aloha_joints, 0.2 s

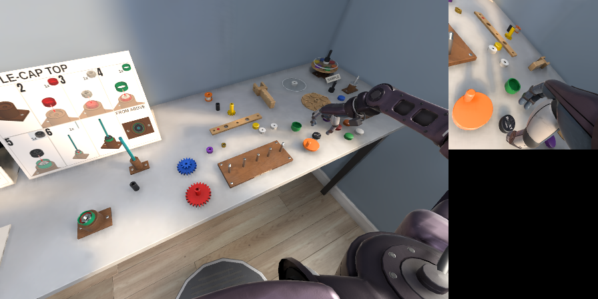R joints 70 81 -84 73 115 -45 -41, 475 -488 52, 0 0 -100, 94 34 0, 45, tips 12 10 104, 20 68 105, 5 68 105, -8 34 55, -17 33 50. Torso joints 605. Base. Head -16 52. Camera 123 -24 519, 59 -17 -79, -28 -96 0
[1.225, 1.421, -1.468, 1.270, 2.013, -0.786, -0.723, 0.56, 0.012, 0.010, 0.104, 0.020, 0.068, 0.105, 0.005, 0.068, 0.105, -0.008, 0.034, 0.055, -0.017, 0.033, 0.050, 0.605, 0.000, 0.000, 0.000, -0.281, 0.907]

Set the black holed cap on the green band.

[1.331, 1.403, -1.652, 1.245, 2.095, -0.727, -0.779, 0.56, 0.013, 0.010, 0.104, 0.020, 0.068, 0.105, 0.005, 0.068, 0.105, -0.008, 0.034, 0.055, -0.018, 0.033, 0.049, 0.603, 0.000, 0.000, 0.000, -0.280, 0.907]
